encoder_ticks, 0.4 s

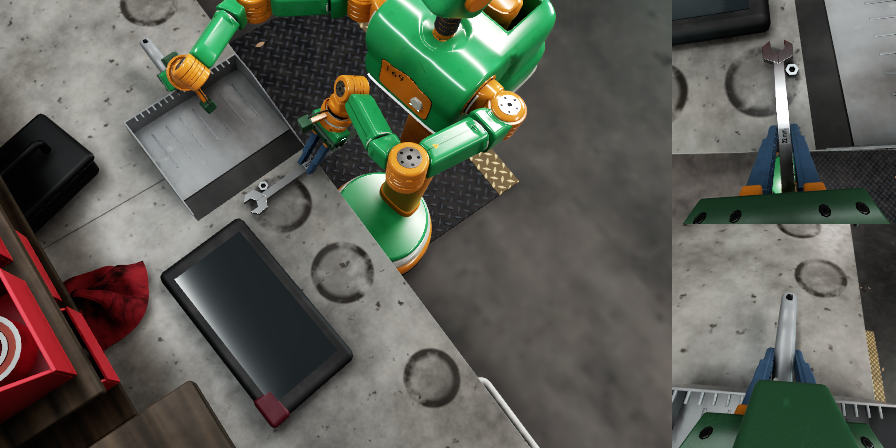R joints 85 49 -86 68 -129 105 -70, 414 -433 1061, -7 -62 -78, -100 10 1, 26. L joints 93 -7 -98 106 -115 90 108, 333 -70 1034, 46 -4 -89, -11 -99 -1, 18. Torso joints 900. Camera 722 304 2207, -27 -19 -94, -71 70 6
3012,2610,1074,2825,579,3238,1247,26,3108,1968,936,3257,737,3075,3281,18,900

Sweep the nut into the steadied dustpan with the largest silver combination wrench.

3012,2606,1074,2817,581,3239,1241,20,3106,1940,925,3249,713,3077,3299,0,900
